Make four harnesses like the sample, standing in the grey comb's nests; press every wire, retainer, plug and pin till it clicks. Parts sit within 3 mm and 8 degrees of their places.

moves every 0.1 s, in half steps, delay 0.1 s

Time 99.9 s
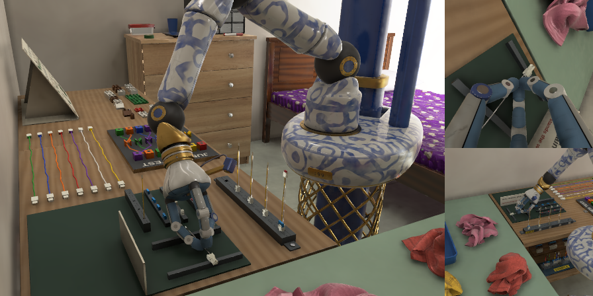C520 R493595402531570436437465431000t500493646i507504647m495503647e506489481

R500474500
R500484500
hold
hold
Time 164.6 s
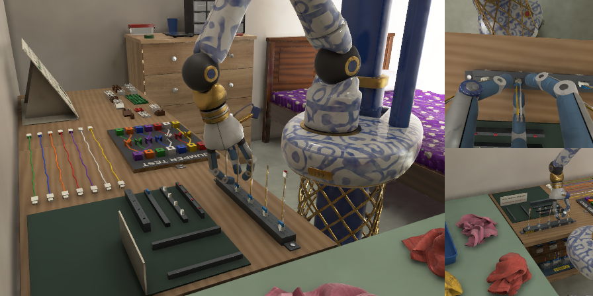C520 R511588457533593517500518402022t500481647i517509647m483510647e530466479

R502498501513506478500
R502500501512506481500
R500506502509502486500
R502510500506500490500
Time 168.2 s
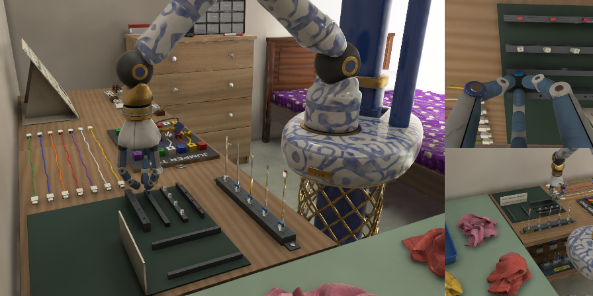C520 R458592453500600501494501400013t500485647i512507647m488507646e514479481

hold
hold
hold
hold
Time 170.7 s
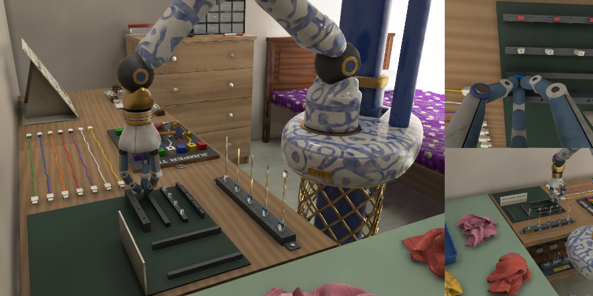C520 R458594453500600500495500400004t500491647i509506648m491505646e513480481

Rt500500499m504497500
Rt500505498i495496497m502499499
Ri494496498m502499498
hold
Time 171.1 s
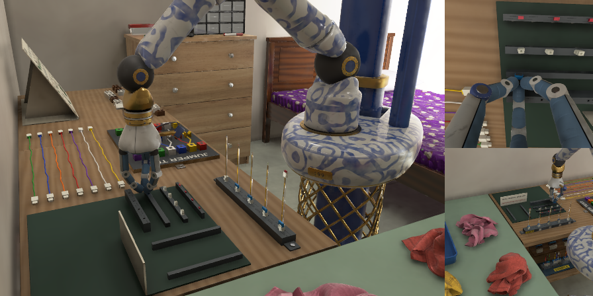C520 R458594453500600500495500400002t500491647i509506647m494504647e513480481

Rt500505498
hold
hold
R500498500
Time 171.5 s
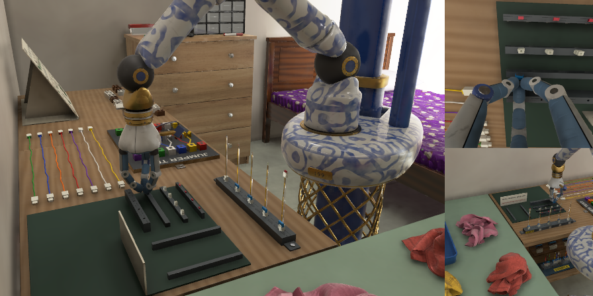C520 R458594453500600500495500400002t500492648i508507648m493504646e513480481

R500492500
R500486500
R500484500
R500488500
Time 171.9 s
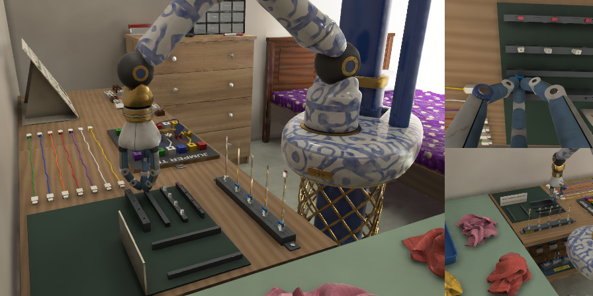C520 R458592453500600500495500400002t500492648i507507648m493504646e514479481

hold
hold
hold
R529492510500496500500
R558484519500490500500
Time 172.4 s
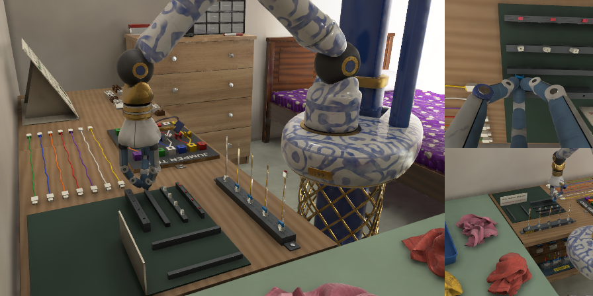C520 R458591453500600500495500400002t500492648i507507648m493504646e515478481

R582486526499486502500
R593494530499486502500
R598498533498484500500
R598498533498484500500
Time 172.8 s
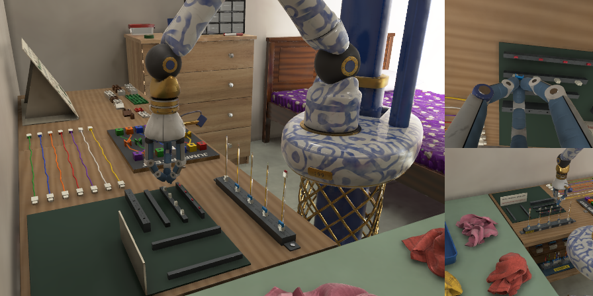C520 R473589458498600499503499400002t500492648i507507648m493504646e524468485

R592500532500486500500
R585500530500490498500
R570502527500494498500
R553506525
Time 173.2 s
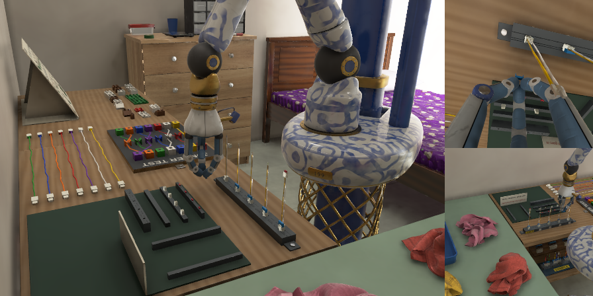C520 R493589465498600498513498401002t500492648i507507648m493504646e534460490

R539506518
R526502513
R514500507
hold
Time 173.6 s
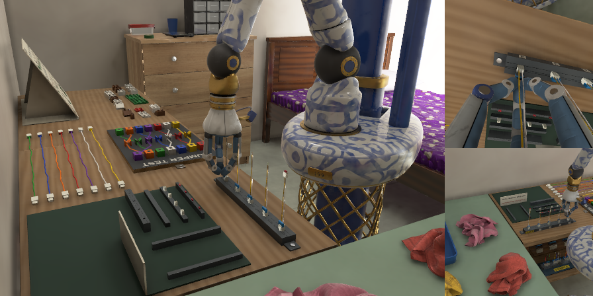C520 R502590468498600497514498401002t500492648i507507648m493504646e539458492

hold
hold
R500500500498500500500
R500500500494500501500
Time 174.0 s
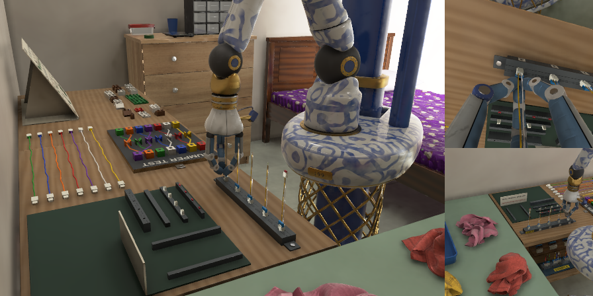C520 R502590469498600498514498401002t500492648i507507648m493504646e539458492

R500502500
R498504500
hold
hold
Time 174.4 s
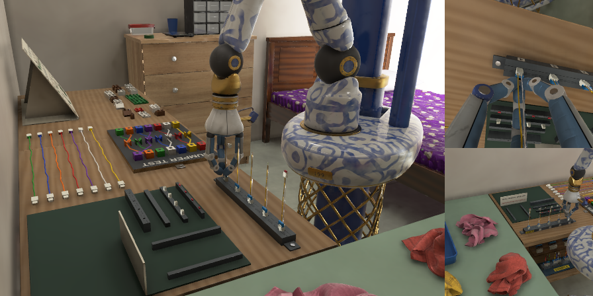C520 R502590469497600495514495401002t500492648i507507648m493504646e538458493

hold
Rt500504498i497495497m501499499
Rt500500499i500497498m499501500
Rt500495499i504499499m496502500
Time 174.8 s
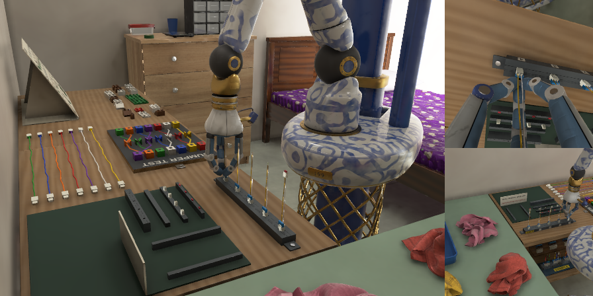C520 R502591469498600495514495401002t500492648i507507648m493504646e538458493

Rt500494499i505500499m495503500
Rt500494499i505501499
Rt500497500i503501500
hold
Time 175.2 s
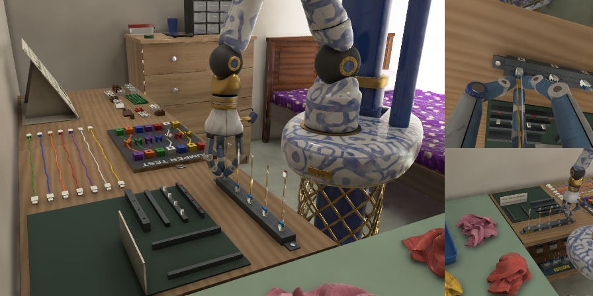C520 R502591469497600495514495401010t500486647i511506646m489507646e538458493

hold
Rt500501500
hold
hold
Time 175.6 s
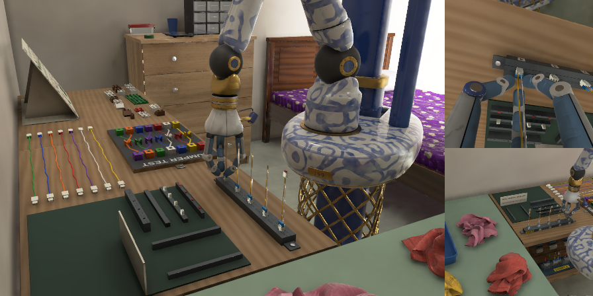C520 R502591469497600495514495401013t500485647i512507647m488507646e538458493

hold
R502492501501500496500t500495500i504503500m496502500
R502486501504502493500
R500488500509506488500
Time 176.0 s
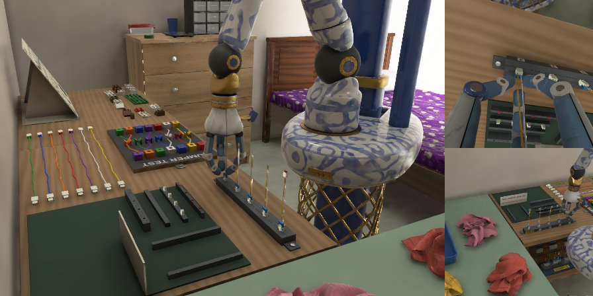C520 R503590469499600496514496401016t500484647i514508646m487508646e538458493

R500496500512508483500i502501500
R502498500513510478500
R502498501515510478500
R502498501515508478500m499500500
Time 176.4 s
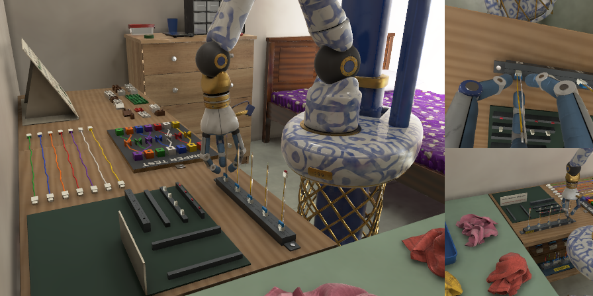C520 R503588469512599504508503400022t500481647i517510646m484509646e536459491

R502500500515508478500
R502500500513510478500
R502500501513510478500
R502498501516508480500
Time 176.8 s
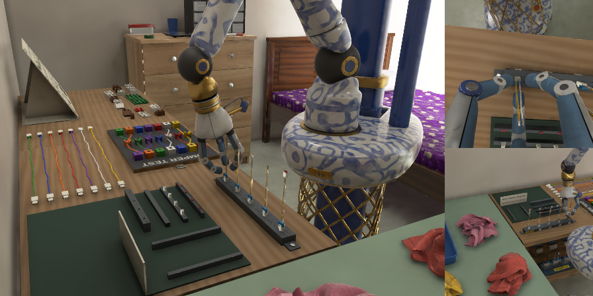C520 R504588470528595513503513401022t500481647i517510646m483509646e529464487

R502498501516508480500
R502500501515510478500
R502500501513510478500
R500504500511506485500
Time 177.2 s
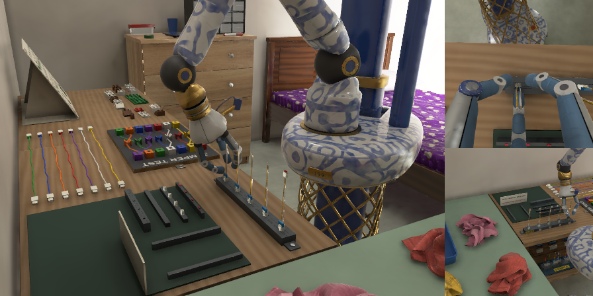C520 R505587470544587521499524403022t500481647i517510646m483509646e523470484

R500508500506504490500
R500510502503502495500
R500508502
R502506500
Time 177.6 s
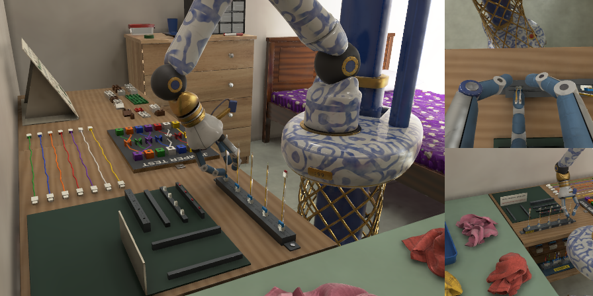C520 R505589471550584523498528404022t500481647i517510646m484509646e519474482

R502506500m499501501
hold
R500504500
R500502500m497503502
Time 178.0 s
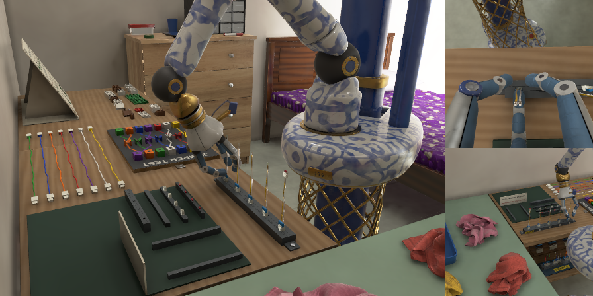C520 R505590470550584523498528404020t500481647i517510646m486508645e518475482

Rm496503503
Rm495503503
Rm494504503
hold
Rm493504503
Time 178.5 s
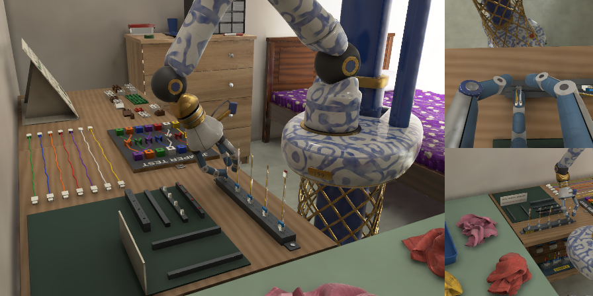C520 R505590470550584523498528404020t500481647i517510646m486508645e518475482

R498492499m493505503
R490480494t500502500i499499500m496503503
R465478483500502502500t500503499i497498499m502499499
R440486473501506504500t500509496i489494495m513492493
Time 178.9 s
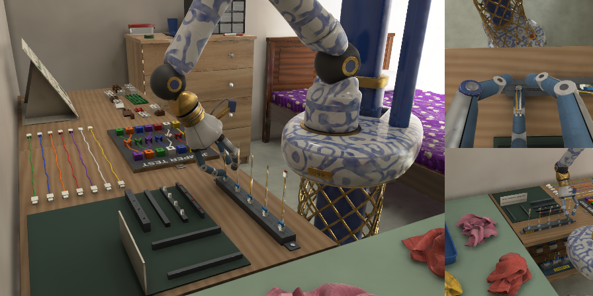C520 R504588470550584523498528404024t500481647i517510646m482511648e519474482

R439496475503520512500t500501500i499500500m503498499
R453502484507538521500t500502500i498499499m504498499
R465502490509548529500t500506498i493496496m508495496
R467502491509548531500t500498501i502501502m498501501
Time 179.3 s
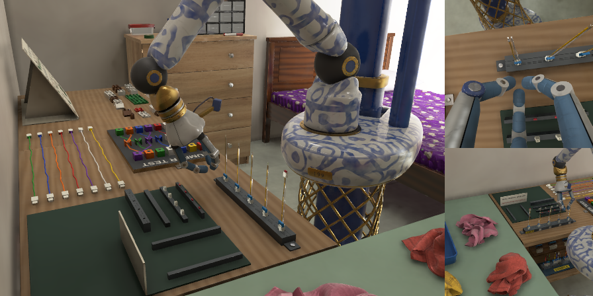C520 R493586465546587519481530406012t500486646i512507645m488507645e517476480

R468504493509548531500
R468504493509550531500
R469502491507550531500
R469504491509548531500
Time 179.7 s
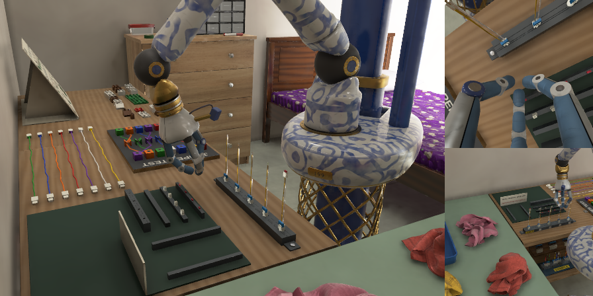C520 R486587463531594511444528422014t500484646i513508646m488507646e521473479

R469504491509548531500
R469504491509548531500
R470502493510548533500
R467504491510548533500
